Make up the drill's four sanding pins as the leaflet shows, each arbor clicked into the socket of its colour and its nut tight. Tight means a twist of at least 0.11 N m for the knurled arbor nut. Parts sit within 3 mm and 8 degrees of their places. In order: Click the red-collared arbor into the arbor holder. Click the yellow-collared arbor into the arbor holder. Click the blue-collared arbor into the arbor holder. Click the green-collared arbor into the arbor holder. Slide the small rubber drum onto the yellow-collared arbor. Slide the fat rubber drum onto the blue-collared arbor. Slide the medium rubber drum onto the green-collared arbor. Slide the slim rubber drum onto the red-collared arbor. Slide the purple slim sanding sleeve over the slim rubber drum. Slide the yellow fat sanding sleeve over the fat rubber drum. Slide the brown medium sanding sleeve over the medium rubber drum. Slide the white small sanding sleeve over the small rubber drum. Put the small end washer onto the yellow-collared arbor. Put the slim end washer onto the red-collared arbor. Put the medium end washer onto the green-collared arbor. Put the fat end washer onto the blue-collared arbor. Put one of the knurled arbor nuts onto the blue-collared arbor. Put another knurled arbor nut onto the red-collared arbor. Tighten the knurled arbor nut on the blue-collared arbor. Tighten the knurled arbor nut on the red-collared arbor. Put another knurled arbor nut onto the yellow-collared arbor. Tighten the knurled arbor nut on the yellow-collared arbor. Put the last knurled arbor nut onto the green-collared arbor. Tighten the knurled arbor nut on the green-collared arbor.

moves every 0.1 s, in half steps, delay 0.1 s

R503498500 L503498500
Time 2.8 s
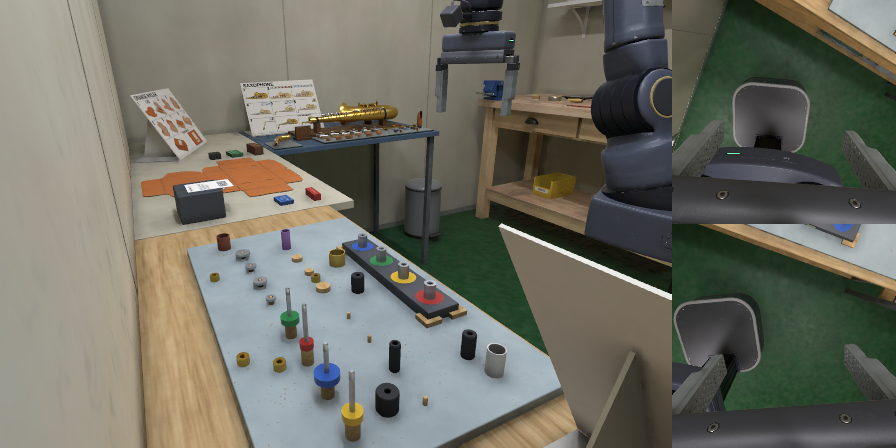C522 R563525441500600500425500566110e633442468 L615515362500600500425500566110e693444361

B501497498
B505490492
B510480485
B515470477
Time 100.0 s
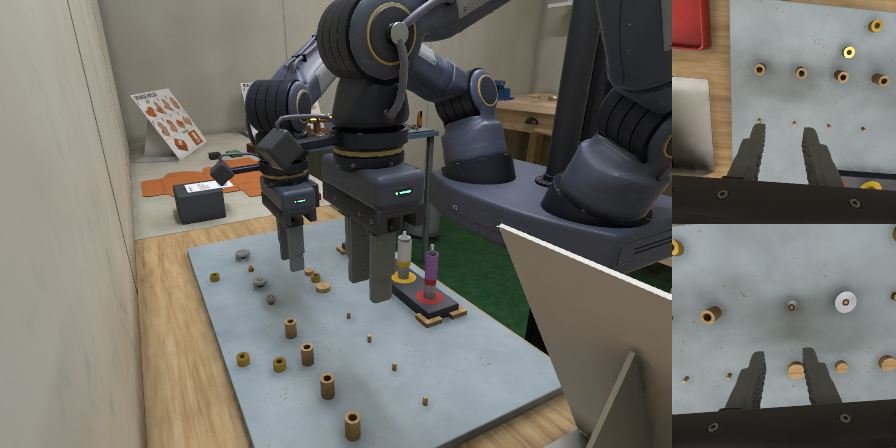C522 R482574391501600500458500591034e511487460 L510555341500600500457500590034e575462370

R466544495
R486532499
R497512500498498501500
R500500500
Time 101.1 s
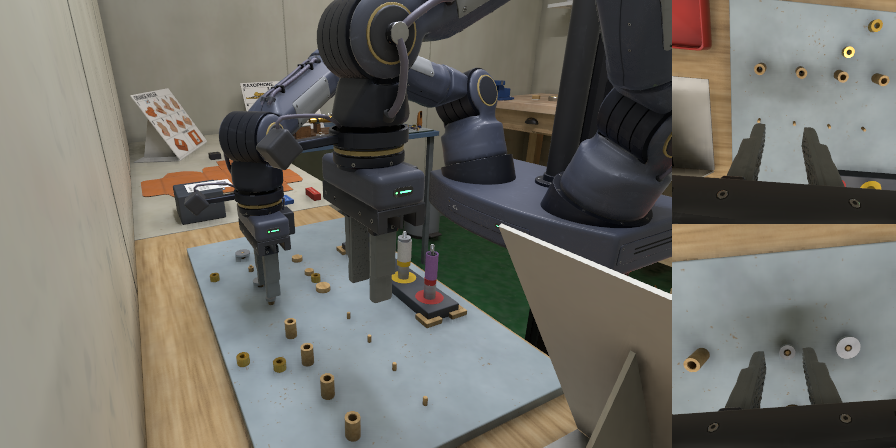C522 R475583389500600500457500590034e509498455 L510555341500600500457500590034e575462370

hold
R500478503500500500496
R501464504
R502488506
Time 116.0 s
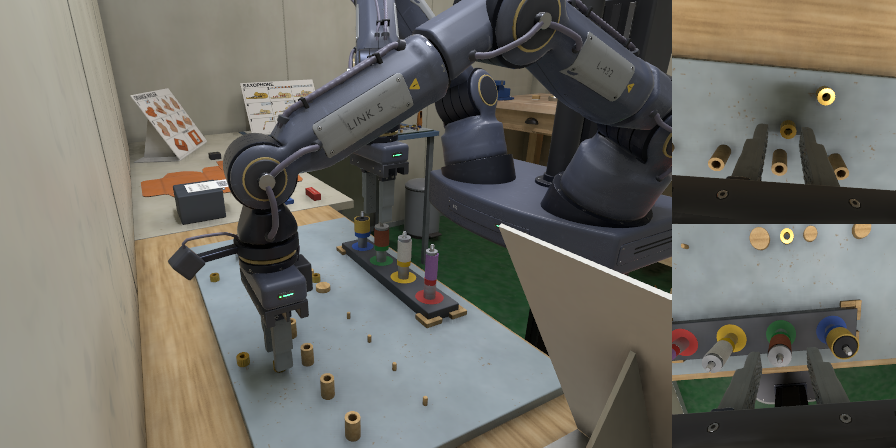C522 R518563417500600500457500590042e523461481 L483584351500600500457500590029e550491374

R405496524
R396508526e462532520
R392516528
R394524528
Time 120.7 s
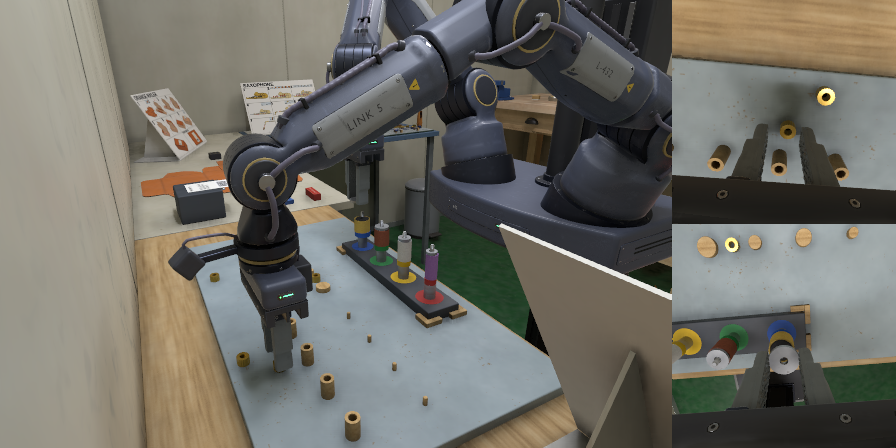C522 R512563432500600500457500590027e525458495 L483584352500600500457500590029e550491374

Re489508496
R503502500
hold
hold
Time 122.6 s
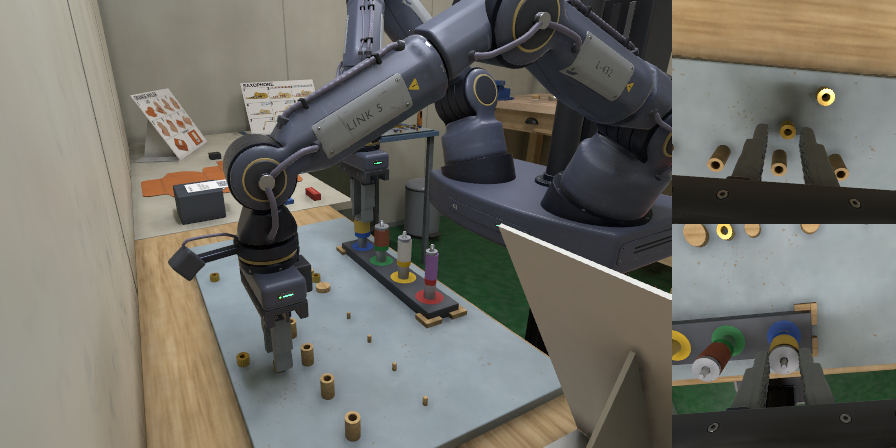C522 R514571432500600500457500590027e521461491 L483584352500600500457500590029e550491374

hold
hold
hold
R499488498500488500500
R496472495500466500500
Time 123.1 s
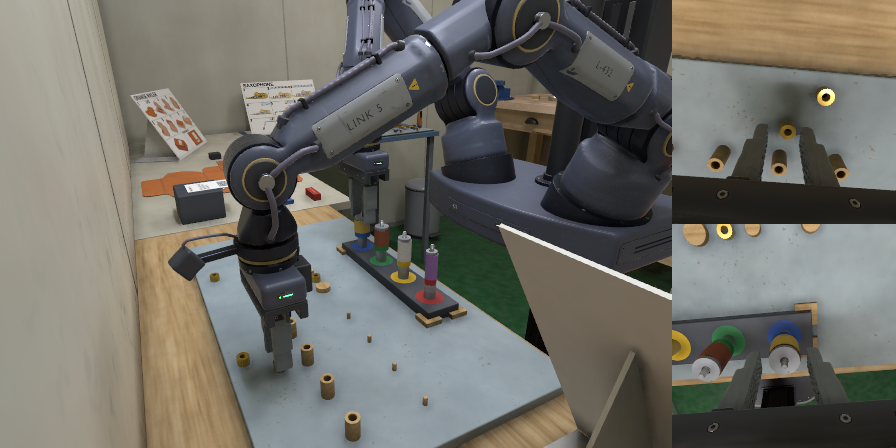C522 R514571432500600500457500590042e521461491 L483584352500600500457500590029e550491374

R486468483500452500500
R473476468500446500500
R458494452500446500500
R448514439500444500500
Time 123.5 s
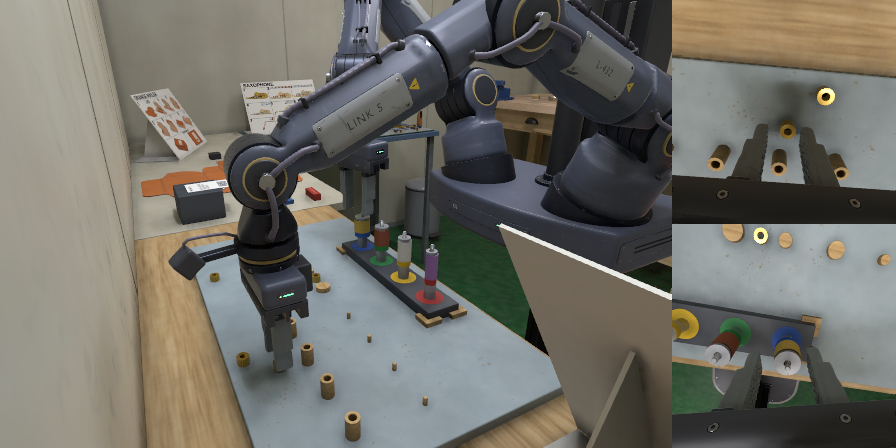C522 R510565428500600500431500573042e520462492 L483584352500600500457500590029e550491374

R445534436500446500500e451568452
R448544437498446501500e452574451
R450552443498446501500
R458554452498446501500
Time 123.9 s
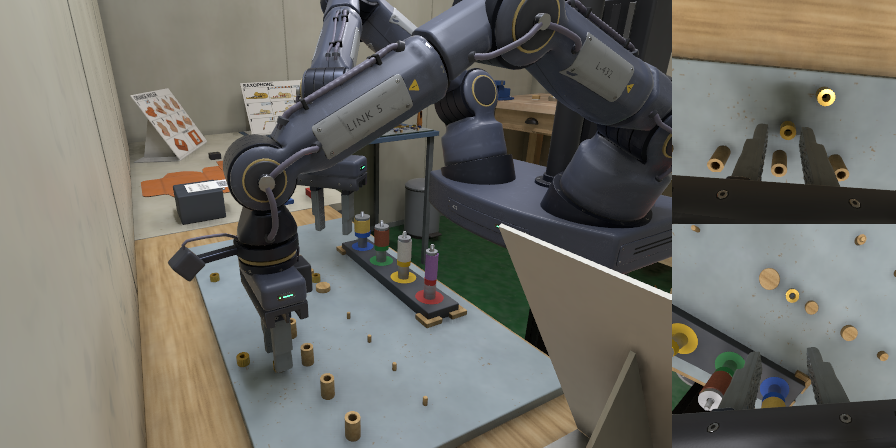C522 R499572415501600500408501539042e510475482 L483585352500600500457500590029e550491374

R471554467498446501500
R486544483500446503500
R495530494500456503500
R502512499498480501500
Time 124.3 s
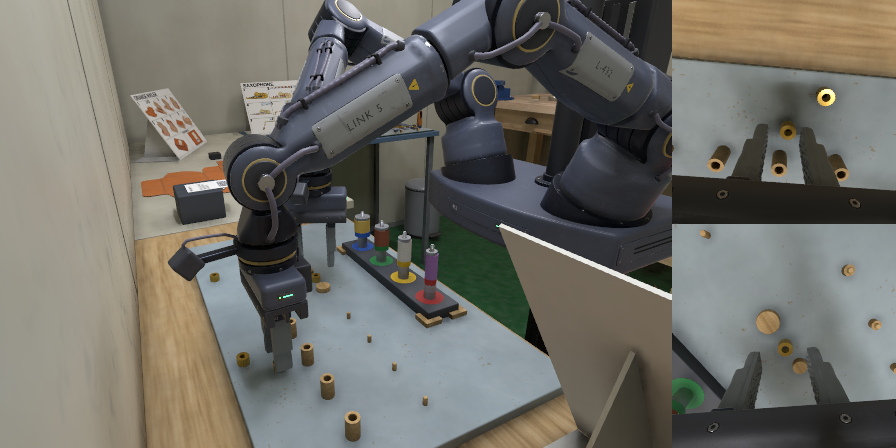C522 R492583407500600500400500500042e505487475 L483585352500600500457500590029e550491374

hold
hold
hold
R500510503500500500488 L501478502
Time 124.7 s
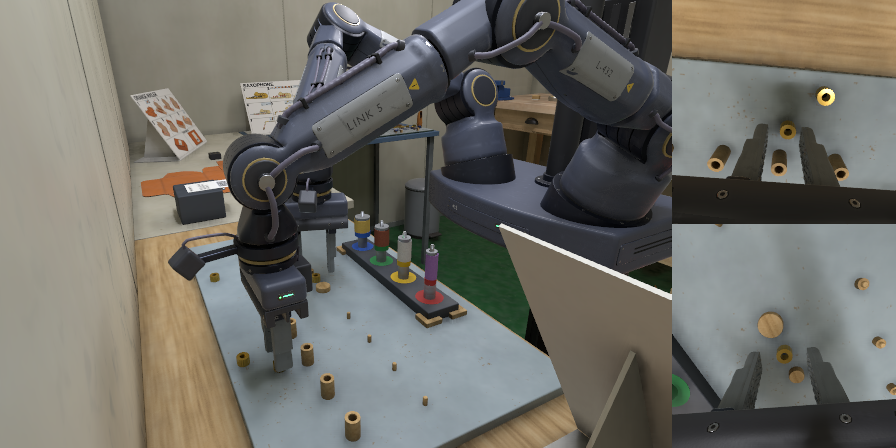C522 R492585407500600500400500491042e504489475 L483584352500600500457500590029e550491374

R501522504 L503464503
R501522504 L501486504
R503512503 L501522507
R501506502 L501542504
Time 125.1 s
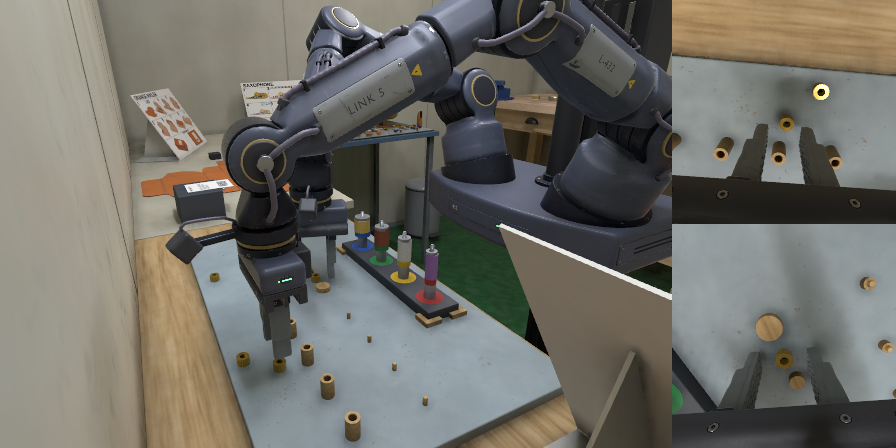C522 R492588407500600500400500491042e504490474 L483581352500600500457500590029e551489374

L503542503
L501526502
L501508502
L501498502
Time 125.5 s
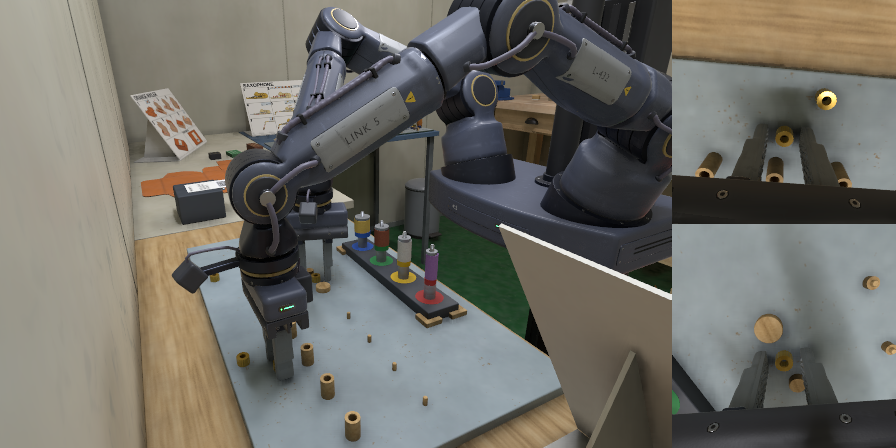C522 R492589407500600500400500491030e503491474 L483589353501600500457500590029e549493374

hold
R500498500500500500470 L503498500501500502471
hold
hold
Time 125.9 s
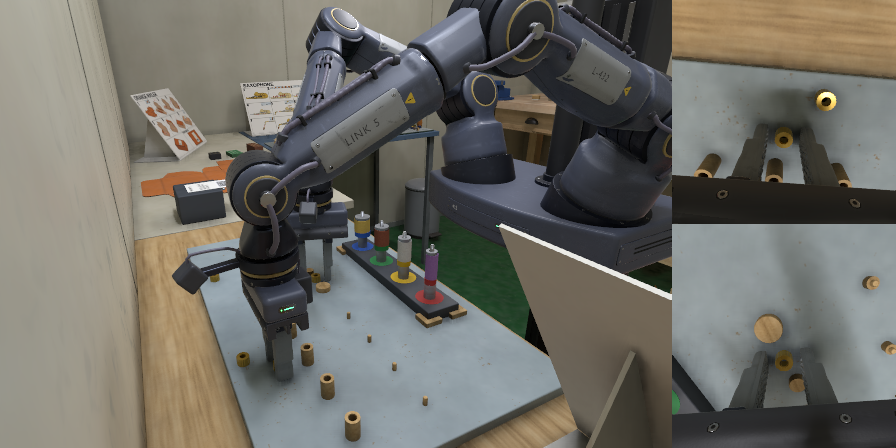C522 R492589407500600500400500491030e503491474 L483589353500600500457500590029e549493374

L501498502
hold
hold
L501496502
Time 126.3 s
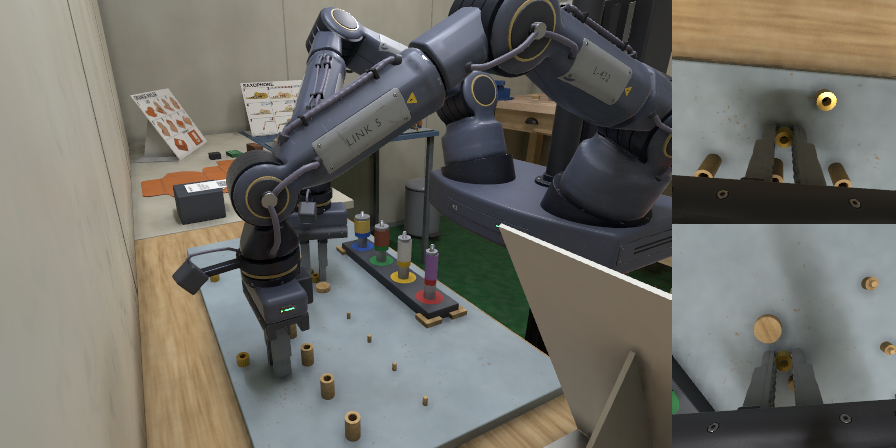C522 R492589407500600500400500491014e503491474 L483589353500600501457499590014e549493373

R503488503 L503480500
R503476503500494500500 L505462503498494501500
R507466505500464500500e497496515 L515444508500462500500
R509460508500432500500e496496522 L526432517499426498500
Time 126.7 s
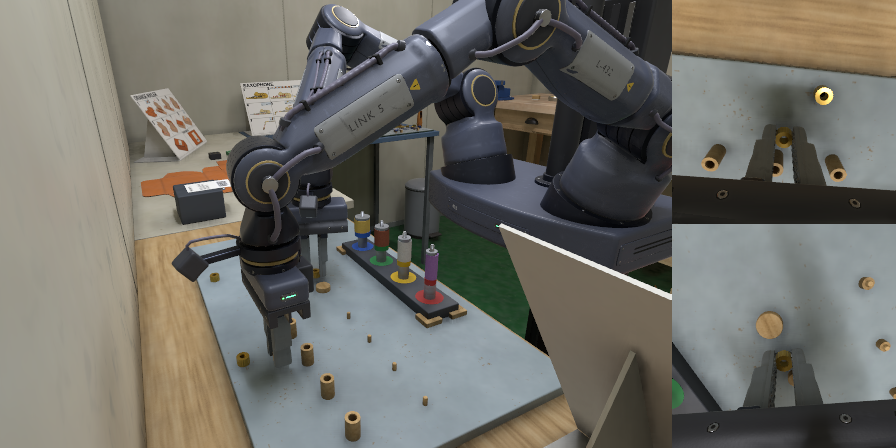C522 R492586407500600500401500485014e504489475 L483584353499600500452500588014e550490374

R513456515500418500500e496490530 L539430524499412498500e524432540
R521452521500416500500e499484535 L552432532500410500500e531424545
R525450529500412500500e501482541 L561436537500406500500
R530454532500414500500e503482540 L565446539502408499500
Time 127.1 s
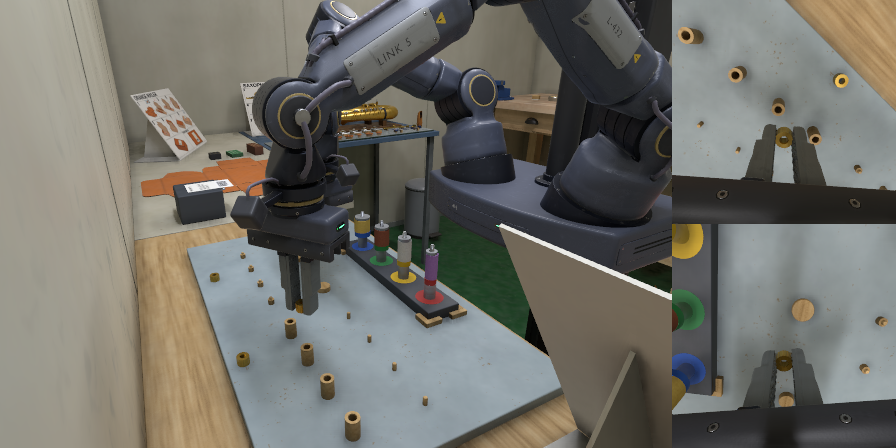C522 R495576411500600500427500431014e503487482 L492569358499600500409500541014e556475382

R532458533500416500500e503484543 L568454539502408499500
R533458538500414500500 L572456541502406499500
R536462538500414500500 L573462545500408500500
R537466540502414499500 L575466547500408500500
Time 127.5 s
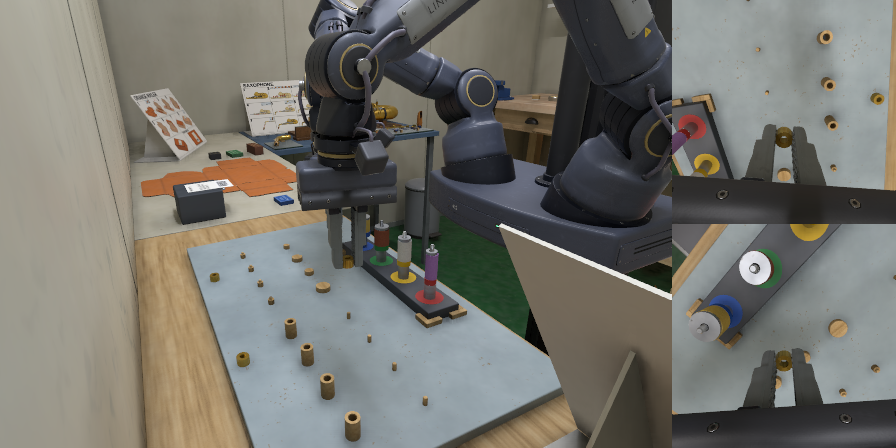C522 R502567419500600499482499402014e504482491 L507559367499600500404499473014e567460392

R538470541502412499500e503494543 L577472547500406500500
R537476540500414500500e501500541 L578478544502408499500
R534484537500412500500e501502538 L579486545502406499500
R529490530500414500500e498508531 L576496545500408497500
